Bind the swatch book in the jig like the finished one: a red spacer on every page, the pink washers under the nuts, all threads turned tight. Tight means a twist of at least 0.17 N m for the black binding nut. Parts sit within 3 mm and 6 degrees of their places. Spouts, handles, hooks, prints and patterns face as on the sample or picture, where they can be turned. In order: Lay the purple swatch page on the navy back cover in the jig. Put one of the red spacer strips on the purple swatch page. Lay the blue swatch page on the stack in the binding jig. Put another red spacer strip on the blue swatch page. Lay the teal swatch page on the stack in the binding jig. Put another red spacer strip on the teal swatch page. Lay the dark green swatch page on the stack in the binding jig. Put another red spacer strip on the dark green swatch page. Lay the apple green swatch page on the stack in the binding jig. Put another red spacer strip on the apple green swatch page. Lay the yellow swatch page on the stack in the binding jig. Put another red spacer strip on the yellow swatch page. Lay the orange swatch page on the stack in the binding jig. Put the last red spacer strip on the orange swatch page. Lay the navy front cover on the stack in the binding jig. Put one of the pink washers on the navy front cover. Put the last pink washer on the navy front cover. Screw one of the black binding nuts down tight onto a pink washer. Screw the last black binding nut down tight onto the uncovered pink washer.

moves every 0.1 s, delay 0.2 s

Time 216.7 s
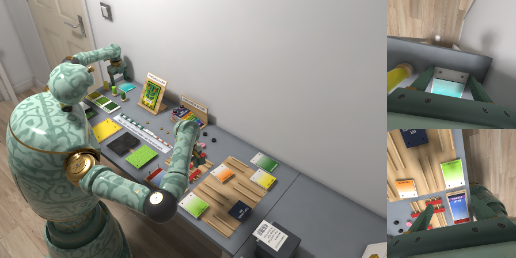C542 R494738447500600500435500424088e476691377 L386775659500600500568500573080e343711601

L499463500
L499458500
L500460499
L500470499
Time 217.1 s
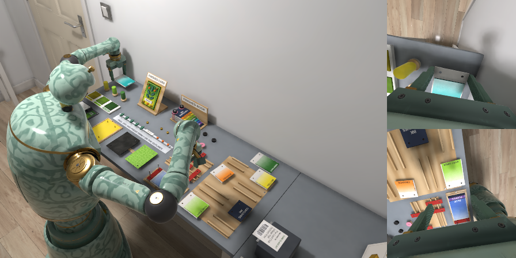C542 R494738447500600500435500424088e476691377 L386759659500600500568500573080e342707601

L500480500
L500491500
hold
hold
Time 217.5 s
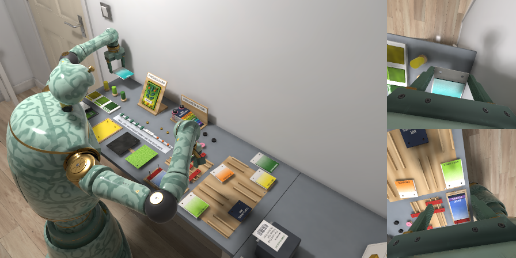C542 R494738447500600500435500424088e476691377 L387752659500600500568500573080e343705602

hold
hold
hold
L499500500
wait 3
B500497502
B500490509
B501479519
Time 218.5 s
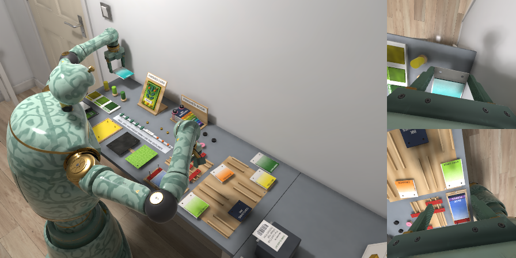C542 R494738447500600500435500424088e477691377 L386752659500600500568500573080e342705601

L500498498 B501468530
B502458539
B502450546
B503444552
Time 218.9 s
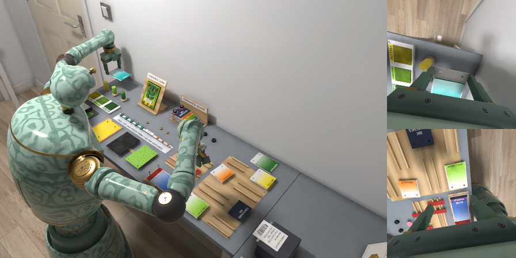C542 R500738447500600500440500420088e490691376 L378753652500600500563500577080e337705589

B504439556
B504436559
B504435559
B504437558
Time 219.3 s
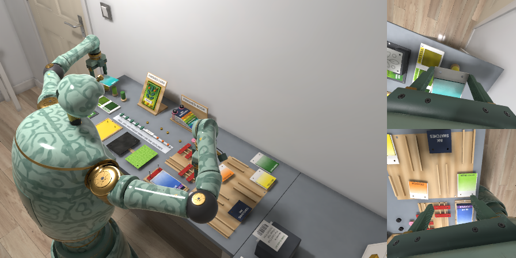C542 R516738450500600500456500410088e516691378 L359752628500600500548500588080e330705562

B504440555
B503445550
B503452544
B502461537
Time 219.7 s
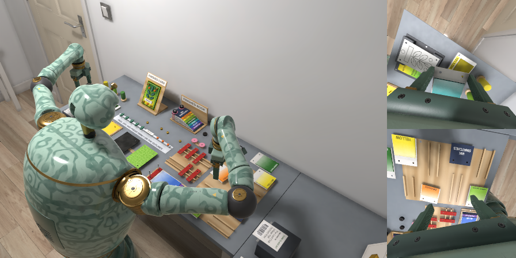C542 R530738455500600500471500404088e542691383 L346752605500600500533500594080e328705535

B501471527
B500482517
B500492507
hold
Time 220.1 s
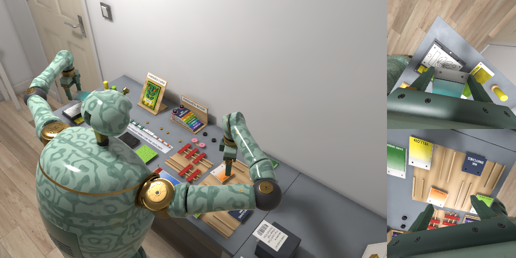C542 R537738458500600500479500402088e555691388 L340752592500600500525500597080e329705520

hold
hold
hold
L506499494
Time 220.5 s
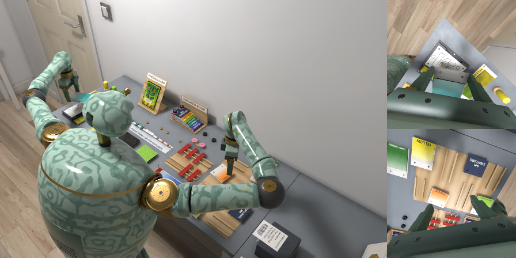C542 R537738458500600500480500402088e555691388 L340753591500600500524500597080e329705520

L513500486500501500500
L523501476500503500500
L531501467500504499500
L536501462500504499500
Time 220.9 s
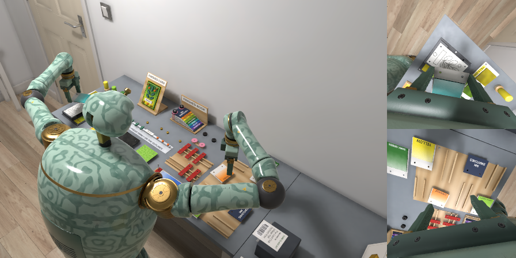C542 R537738458500600500480500402088e555691388 L345753586499600500526500596080e325705516

L538500460499504499500
L539500461499505499500
L539501461499505499500
L538501460499504499500
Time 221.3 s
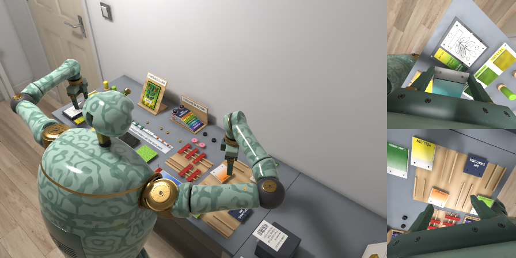C542 R537738458500600500480500402088e555691388 L359753572500600501532499595080e319704511

L538501460499504499500
L539501460499504500500
L539501461499505500500
L539501461499505499500
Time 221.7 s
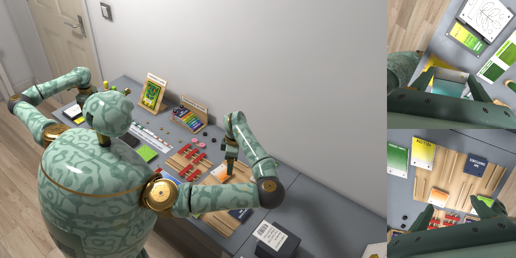C542 R537738458500600500480500402088e555691388 L375754555500600501538499593080e319705511

L539500461499504499500
L538500461500504500500e517499516
L538501461500504500500e523498519
L538501461499504499500
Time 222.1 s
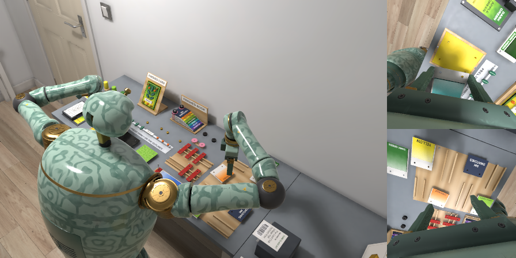C542 R537738458500600500480500402088e555691388 L394754536499600501544500590080e325705516

L539501461499505499500
L539500461499505499500
L538500461500505500500
L538500461500504500500
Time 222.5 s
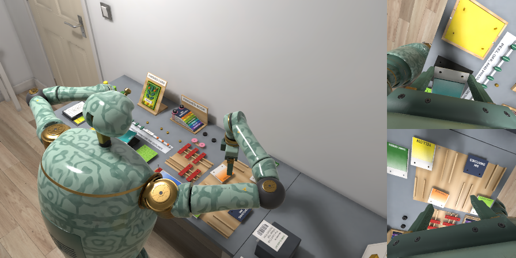C542 R537738458500600500480500402088e555691388 L408755522500600500549500587080e338705526

L538501461499504499500
L538501461499504499500
L538501461500505499500
L539500461500505499500
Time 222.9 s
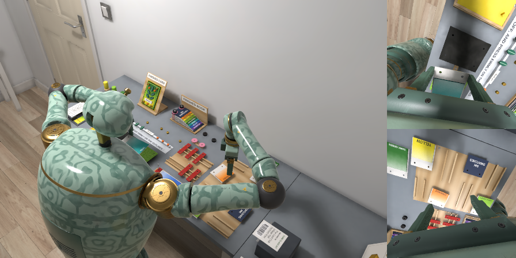C542 R537738458500600500480500402088e555691388 L425755505500600500555500584080e361704534

L539500461499504499500
L539501461499504499500
L539501461500504499500
L538500462500504499500e558500484
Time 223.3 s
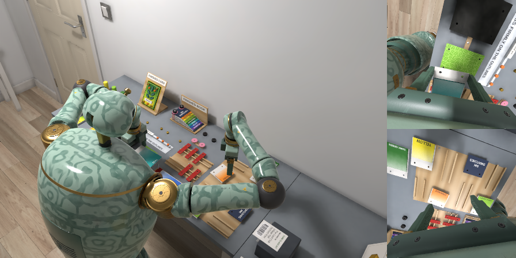C542 R537738458500600500480500402088e555691388 L441756489500600500560500580080e389702534

L536500465499504499500e551503481
L528500473499503499500e537502484
L518500482499502499500e524501487
L509500491e511501494
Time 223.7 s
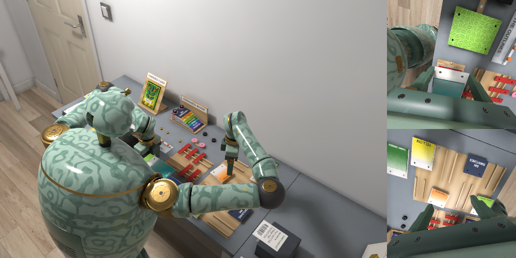C542 R537738458500600500480500402088e555691388 L456756473499600500565500576080e410701527

Le503501498
hold
hold
hold
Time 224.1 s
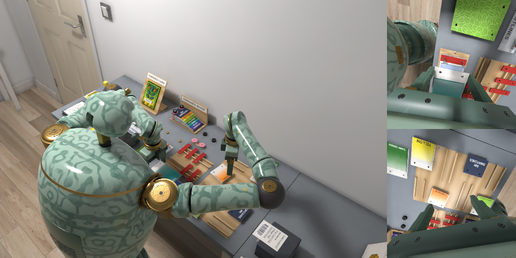C542 R537738458500600500480500402088e555691388 L460757470500600500566500575080e413701525

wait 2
L499500500
L498500501
L497501503
L496502503
L496502503
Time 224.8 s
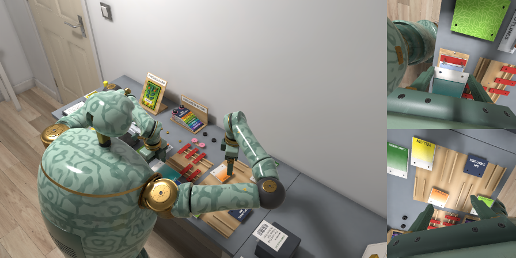C542 R537738458500600500480500402088e555691388 L460757470500600500566500575080e412702526

L496502503
L497503504
L497503503
L497503502
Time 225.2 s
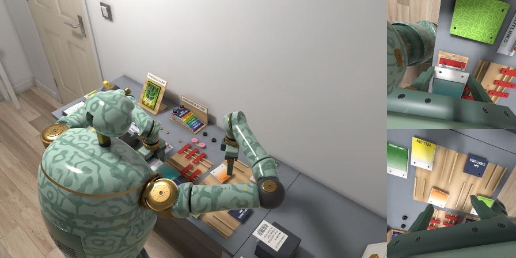C542 R537738458500600500480500402088e555691388 L458758472500600500566500575080e410703527

L498504501
L499505501
L500505500
L500504500
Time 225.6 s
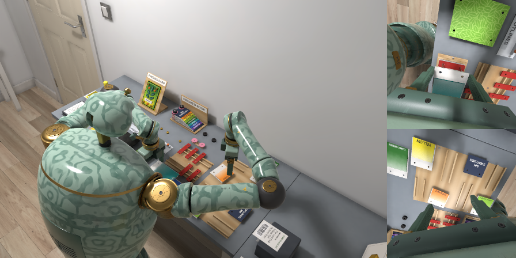C542 R537738458500600500480500402088e555691388 L457760473500600500566500575080e409704528

L500504499
L499505499
L499505500
L500505500
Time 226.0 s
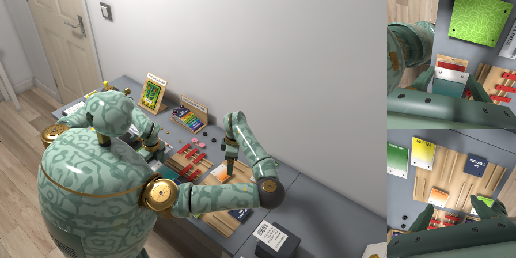C542 R537738458500600500480500402088e555691388 L457762473500600500566500575080e409706527

L500504500
L500503499
hold
hold
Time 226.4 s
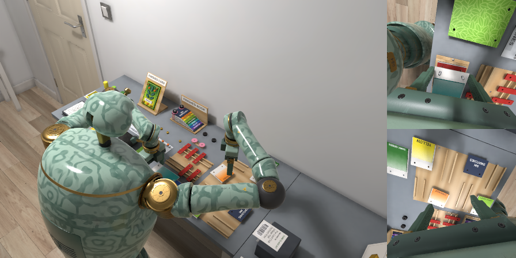C542 R537738458500600500480500402088e555691388 L457764473500600500566500575080e409708527

hold
L499506500e500509499
L499513500
L500516500
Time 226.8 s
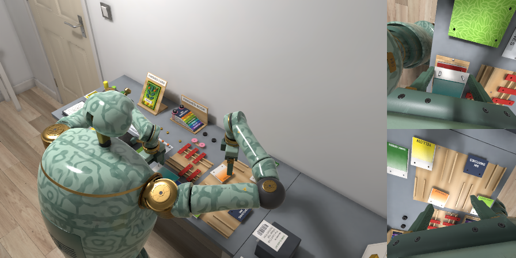C542 R537738458500600500480500402088e555691388 L457766473500600500566500575080e409709527

L500514500500500500510
L499508499501500500508
hold
L500499500
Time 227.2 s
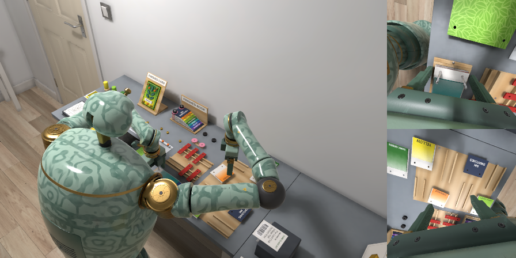C542 R537738458500600500480500402088e555691388 L457771473500600500566500575088e409714527

hold
hold
hold
R493502503500502500500 L499492499
R484505508500505500500 L499482500
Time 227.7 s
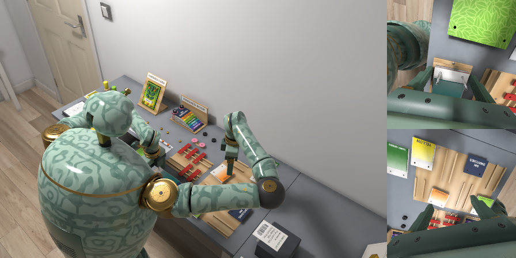C542 R537738458500600500480500402088e555691388 L457771473500600500566500575088e409714527

R472508514500509499500 L498468502
R462512519500512499500 L495459507e492469505
R457514522501514500500 L486464519
R455514524501515500500 L477475532
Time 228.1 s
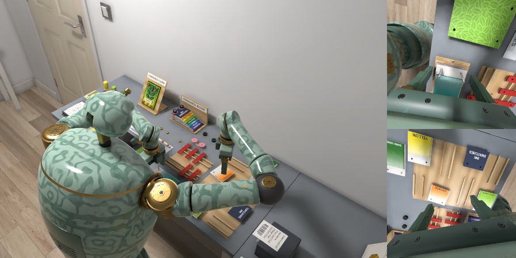C542 R528741463501600500470500405088e555692398 L457761474500600501566499576088e408703528

R454514524501515500500 L471483539
R454514524501514500500 L469488541
R455516523501514501500 L469490542e445502508
R458518522501514501500 L469490543e446504504
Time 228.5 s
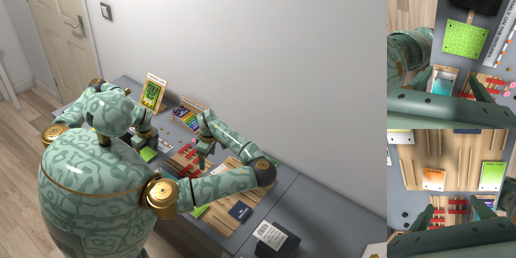C542 R509748473501600500450500413088e551696418 L447751488501600500566499575088e387698534

R468526517501511500500 L469490543
R479532511501507500500 L469490542500500501500
R490529505 L469489542
R497521501 L469489543
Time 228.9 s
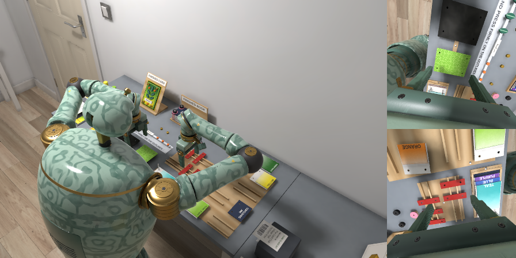C542 R493757481501600500435500424088e545703432 L434746506501600500566500575088e365699534

R499511499 L469490543
R500504499500500500500 L469490542
L470490541
L472490539
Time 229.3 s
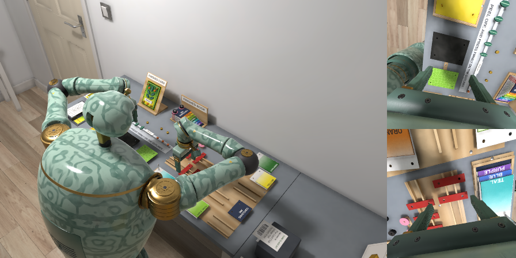C542 R491765482500600500434500425088e545707433 L419741526501600499566500575088e347700530

L478493530
L486496520
L493498510
hold
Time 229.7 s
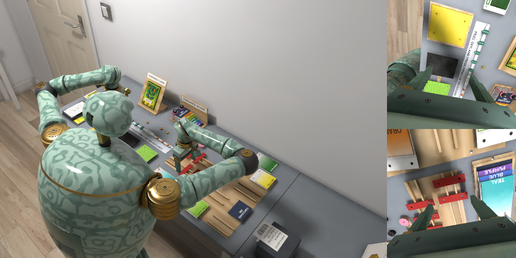C542 R491765482500600500434500425088e545707433 L410738539501600500566500575088e340700527

hold
hold
R499503499
R498508498
R498512497
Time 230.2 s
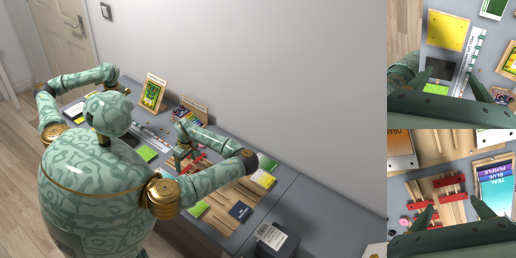C542 R491766482500600500434500425088e545707433 L409738540500600500566500575088e340700526

R498514498
R499512499
R500509499
R500504499
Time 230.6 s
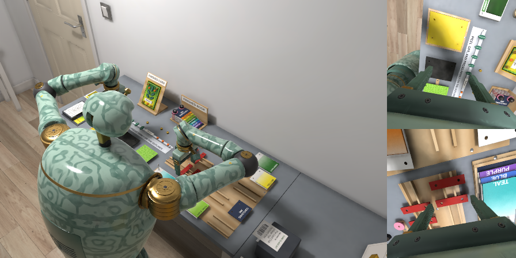C542 R491771481500600500434500425088e544711433 L409738540500600500566500575088e340700526

hold
hold
R500499500500500500488
hold
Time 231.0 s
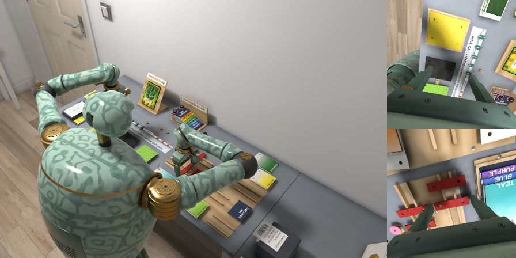C542 R491773481500600500434500425088e544711433 L409738540500600500566500575088e340700526

hold
hold
hold
R499500499500500500495
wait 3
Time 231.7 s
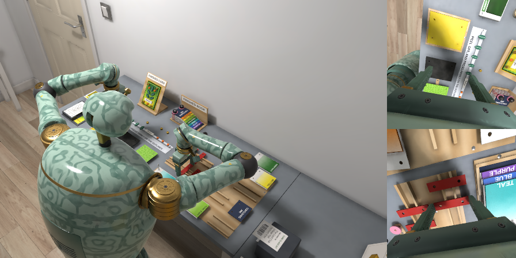C542 R491773481500600500434500425080e544711433 L409738540500600500566500575088e340700526

R500493500
R500485500
R500472499
R497464498
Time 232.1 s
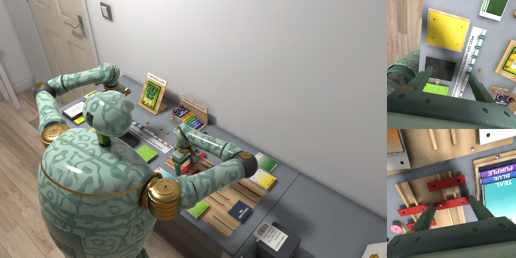C542 R491768481500600500434500425080e545710433 L409738540500600500566500575088e340700526

R484467495
R469476491
R460488489
R456497487
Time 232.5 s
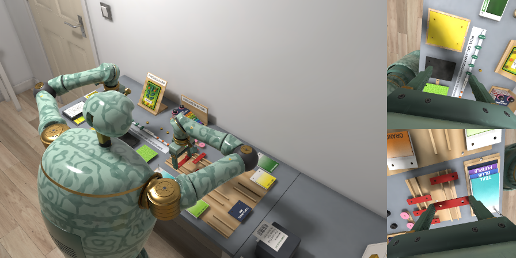C542 R484756479500600500434500425080e542702437 L409738540500600500566500575088e340700526

R456501487
R459502488
R470501491
R481500494
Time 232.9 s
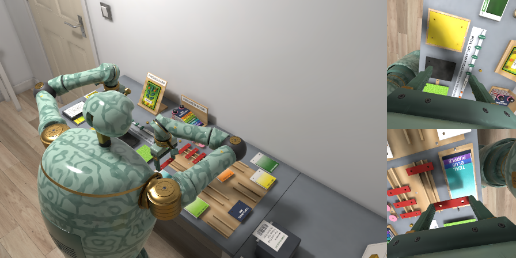C542 R464756474500600500434500425080e533704448 L409738540500600500566500575088e340700526

R491500497
hold
R500500499501499500500
hold
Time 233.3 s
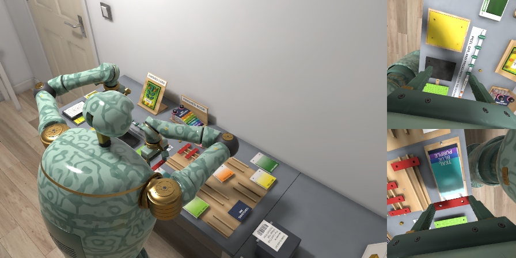C542 R460756473500600500434500425080e529705451 L409738540500600500566500575088e340700526

R500499500500500500500
hold
hold
hold
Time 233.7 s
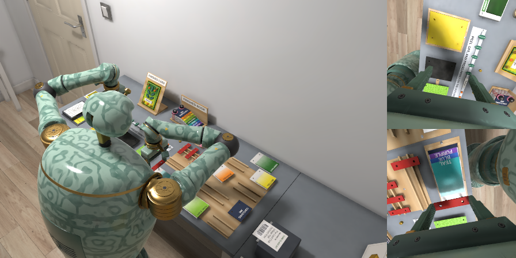C542 R460756473500600500435500424080e529705451 L409738540500600500566500575088e340700526

R499500500
R497501500
R496502501
R496502502
R496502502
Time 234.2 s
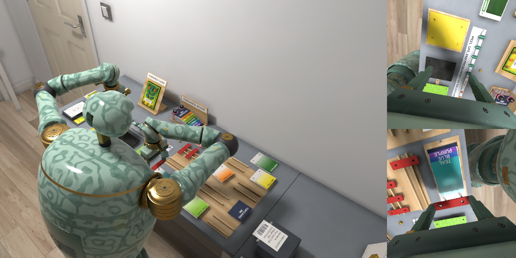C542 R459757473500600500435500424080e529705452 L409738540500600500566500575088e340700526

R495502502
R495502501
R496502501
R497503501
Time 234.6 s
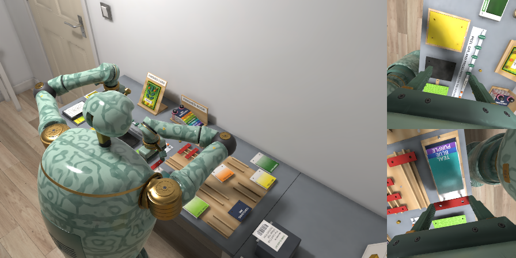C542 R457758474500600500435500424080e527705454 L409738540500600500566500575088e340700526

R498504500
R499505500
R500505500
R500505500
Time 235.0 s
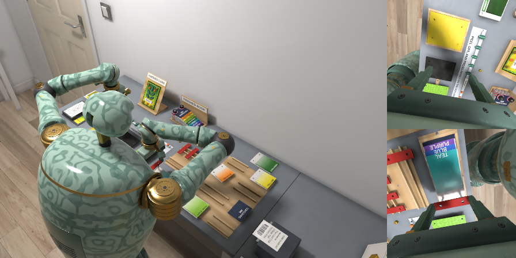C542 R456760474500600500435500424080e526707454 L409738540500600500566500575088e340700526

R500505499
R500505499
R500505499
R500505500
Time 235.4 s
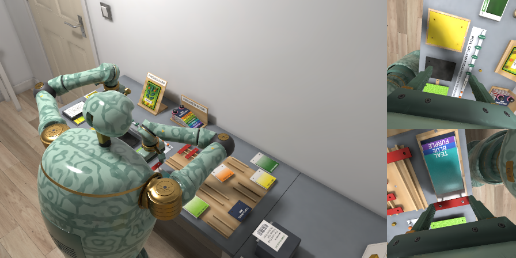C542 R456762474500600500435500424080e526708454 L409738540500600500566500575088e340700526

R500504500
R500503499
R500500499
hold
hold
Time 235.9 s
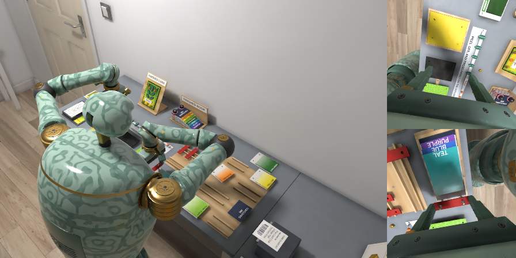C542 R457763474500600500434500424080e526709454 L409738540500600500566500575088e340700526

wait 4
R499500499
hold
R500500499
hold
R500500500
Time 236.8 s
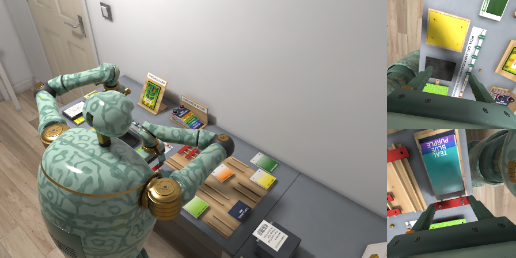C542 R456764474500600500435500424080e526709454 L409738540500600500566500575088e340700526

R499500501
R500501500
hold
hold
hold
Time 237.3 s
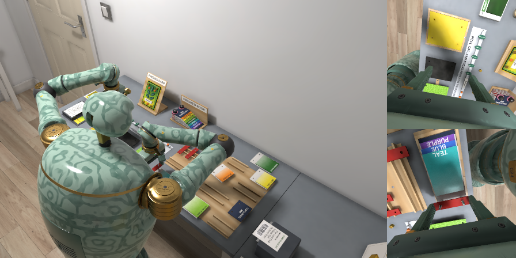C542 R457764474500600500435500424080e526709454 L409738540500600500566500575088e340700526

R500506500
R500512500
R500514499
R500512499500500500510
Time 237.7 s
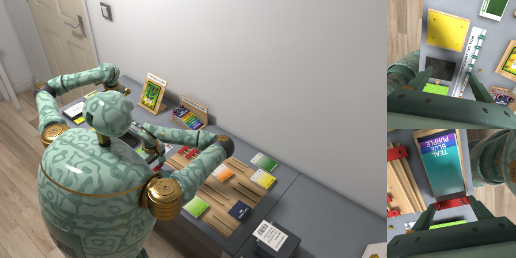C542 R457767474500600500435500424080e526711454 L409738540500600500566500575088e340700526

R499507499500500500508
hold
R500500500
hold
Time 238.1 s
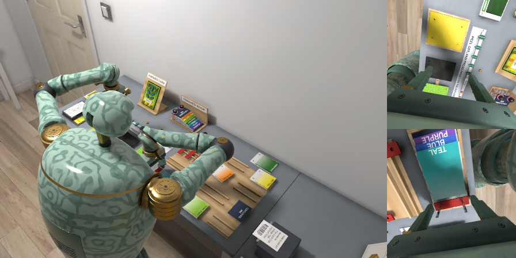C542 R456770474500600500435500424088e526713454 L409738540500600500566500575088e340700526

hold
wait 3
R500492499
R501482500
R505470501
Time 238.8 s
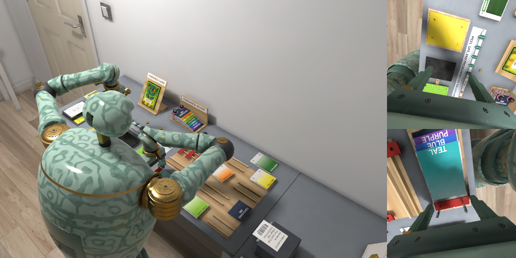C542 R457769474500600500435500424088e526712454 L409738540500600500566500575088e340700526

R512464502
R529476505
R544492508
R552500510
